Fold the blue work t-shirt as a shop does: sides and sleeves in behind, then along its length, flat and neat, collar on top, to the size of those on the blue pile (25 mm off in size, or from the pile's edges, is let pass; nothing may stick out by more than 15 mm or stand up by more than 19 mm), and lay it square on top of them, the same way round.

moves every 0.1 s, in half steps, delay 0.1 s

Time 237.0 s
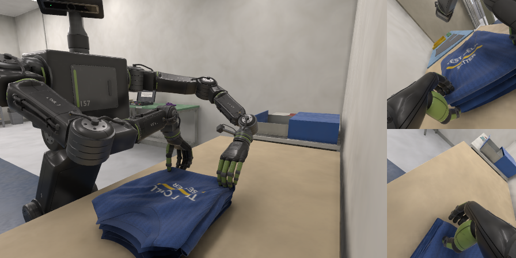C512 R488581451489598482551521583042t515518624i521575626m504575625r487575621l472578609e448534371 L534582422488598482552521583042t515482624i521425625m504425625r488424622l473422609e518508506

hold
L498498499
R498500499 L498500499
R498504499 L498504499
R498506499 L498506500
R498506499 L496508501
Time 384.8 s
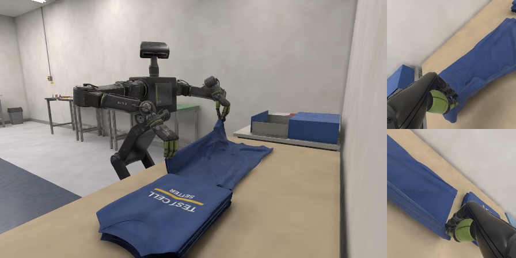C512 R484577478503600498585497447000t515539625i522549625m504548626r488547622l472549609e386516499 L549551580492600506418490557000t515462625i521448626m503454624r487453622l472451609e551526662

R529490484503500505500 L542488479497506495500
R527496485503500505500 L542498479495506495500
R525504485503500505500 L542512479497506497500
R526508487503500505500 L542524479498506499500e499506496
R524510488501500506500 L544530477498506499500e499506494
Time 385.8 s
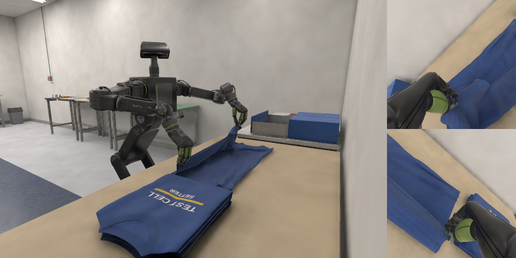C512 R497582470492600506585510448000t515540625i522549625m504548626r488547622l472549609e405520494 L572563567498600502425497566000t515462625i521448626m503454624r487453622l472451609e550530658

R513514495501500504500 L529540484498506499500
R513514495501502504500 L528544487497504497500
R511516493501502504500 L526546487497504497500
R511516495503500503500 L526546487498504499500
R511516495503498505500 L526544487498504499500
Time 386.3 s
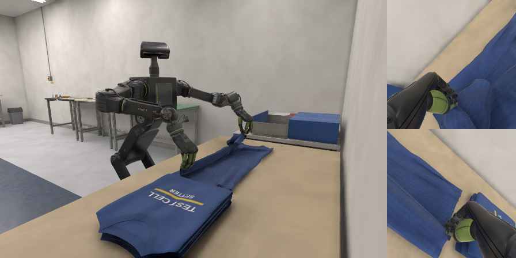C512 R500587468488599508584514448000t515540625i522549625m504548626r488547622l472549609e411522494 L579576562500600501428499570000t515462625i521448626m503454624r487453622l472451609e548535655

R511518495501500506500 L524546488498504499500
R510518498501500504500 L522546488500504498500
R508516498503500503500 L518540491500504498500
R505514497503500503500 L515534492498504500500
R504510499501500504500 L511524495
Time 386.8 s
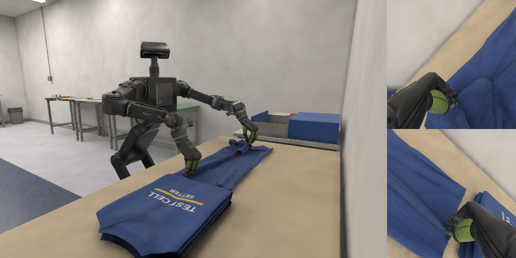C512 R502592467484598511583519448000t515540625i522549625m504548626r488547622l472549609e416524494 L585587559500600500431500572000t515462625i521448626m503454624r487453622l472451609e546539651

R504506501 L508516498500502500500
L502508501
L500502502500500498500
R499498502
hold
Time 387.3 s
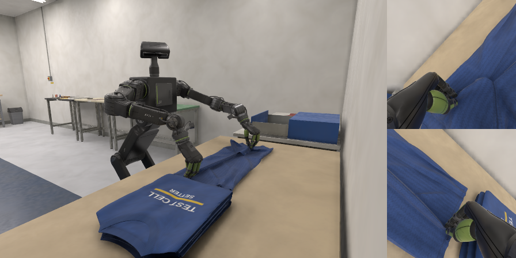C512 R503593466482598511583521448000t515540625i522549625m504548626r488547622l472549609e419525494 L587591558501600500432500573000t515462625i521448626m503454624r487453622l472451609e545541649

hold
hold
L499496504
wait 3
R499496502 L496490507
R499494502 L488480511500498500500e507488511
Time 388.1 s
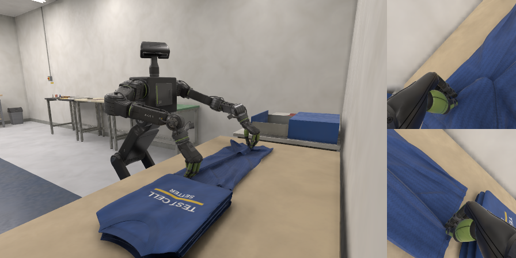C512 R503593466483598511583521448000t515540625i522549625m504548626r488547622l472549609e419525494 L587591558501600500432500573000t515462625i521448626m503454624r487453622l472451609e545541649

R497492505 L481470515500496500500
R497492505500500498500 L476464520500496500500
R495492505 L469456524500496500500
R496492507498500499500 L464452528500494502500
R496492507 L462452530500494502500
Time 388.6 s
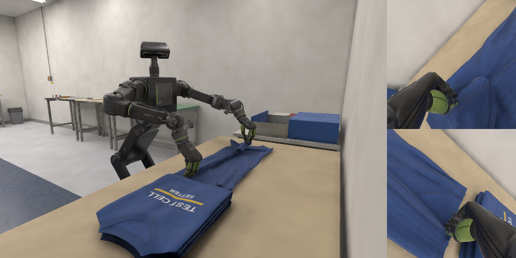C512 R502592467483598510583520448000t515540625i522549625m504548626r488547622l472549609e417524494 L580581563501600500429500571000t515462625i521448626m503454624r487453622l472451609e548537657

R495492505500500498500 L460454531500494500500
R495490505499500496500 L460456531500494500500
R496490507 L458456531500494502500
R496490507 L457456533500494502500
R495490505498500499500 L457456533500492500500e506482523
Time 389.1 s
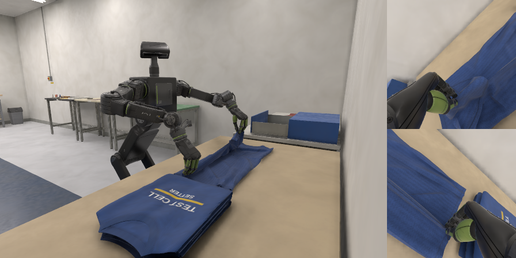C512 R502591468485598509584517448000t515540625i522549625m504548626r488547622l472549609e415524494 L570571570500600500425500567000t515462625i521448626m503454624r487453622l472451609e549535663

R495490505497500497500e491490498 L457458533500492500500e506478515
R494490508 L455460536500492500500
R494488508500500498500 L453466536500492502500
R496488507499500496500 L453472536500492502500
R497488505497500497500 L457480533500490500500
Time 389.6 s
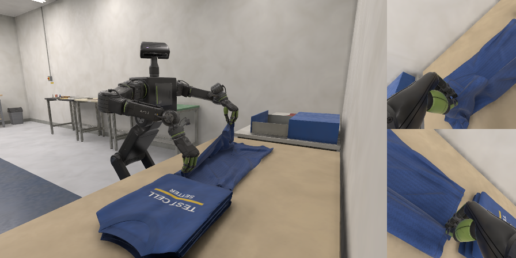C512 R500589469487599508584515448000t515540625i522549625m504548626r488547622l472549609e412522494 L558560579500600500420501561000t515462625i521448626m503454624r487453622l472451609e550531669

R495492505 L465486532500488500500
R495492505500500498500 L473492525502490501500
R497494505 L480496519502494501500
L488496511
R499498502498500500500
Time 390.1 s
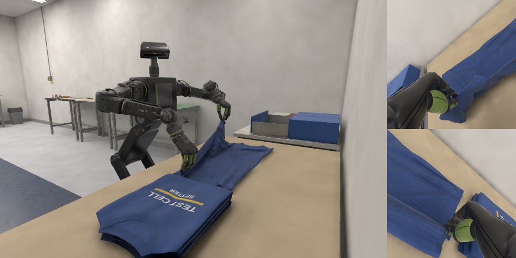C512 R500587470490599507584512448000t515540625i522549625m504548626r488547622l472549609e410522494 L549557586500600500415500553000t515462625i521448626m503454624r487453622l472451609e550530670

hold
R499496502
hold
hold
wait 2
R500498502 L506502499
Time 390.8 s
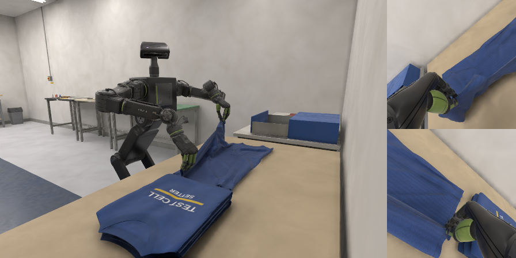C512 R500587470489599506584512448000t515540625i522549625m504548626r488547622l472549609e410521494 L549557586500600500415500553000t515462625i521448626m503454624r487453622l472451609e550530670

L513506495500502500500
R500498500 L520510491500504500500
R500498498 L527514485498506500500
R501498498500500502500 L533518482498506500500
R502498500 L536522479500506498500
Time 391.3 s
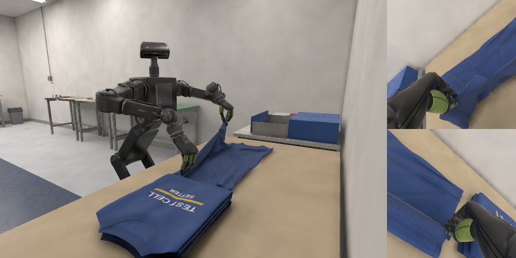C512 R500587469489599507584513448000t515540625i522549625m504548626r488547622l472549609e410522494 L555561582500600500417500557000t515462625i521448626m503454624r487453622l472451609e550532670

R504498499 L538524478500508498500
R501498498 L536526479500508500500e500502490
R501498498500500502500 L534528479500508500500
R503500497 L532528480498508499500
R505502497502500501500 L533532482498506500500
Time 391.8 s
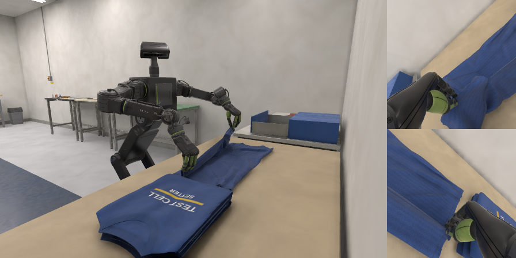C512 R501588468488599507584514448000t515540625i522549625m504548626r488547622l472549609e412522494 L564568576500600501422500562000t515462625i521448626m503454624r487453622l472451609e549533668

R506504499 L533534484500506500500
R506506499500500502500 L531536482500506498500
R503506497 L529536483498508499500
R503508497501500504500 L529538484498508500500
R505508497 L529538484500506500500
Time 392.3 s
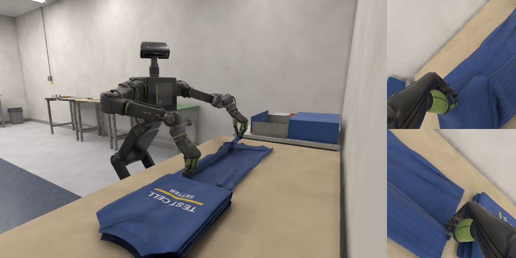C512 R502590466486599509584517448000t515540625i522549625m504548626r488547622l472549609e416523494 L574579570500600500426500568000t515462625i521448626m503454624r487453622l472451609e548538663

R506508499500500502500 L527538485500506498500
R504510499503500503500 L523538486500506498500
R504510499 L522534488500504500500
R503506497500500502500 L518528489498504500500
R502504500 L513522493
